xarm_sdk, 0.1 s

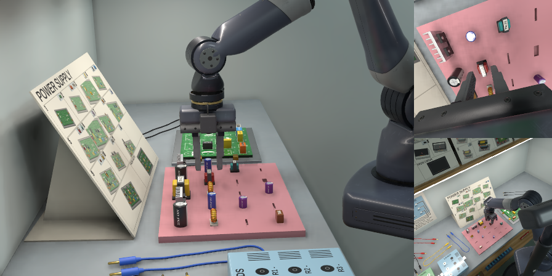R 392 327 55, 0 0 -100, -84 -55 0, 33. Camera -204 1293 453, 50 -81 -29, -85 -52 -3
arm.set_servo_cartesian([391.7, 326.5, 55.4, -179.9, 0.2, -56.6])
arm.set_gripper_position(254)

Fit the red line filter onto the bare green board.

arm.set_servo_cartesian([392.2, 326.0, 40.7, -179.8, 0.2, -56.6])
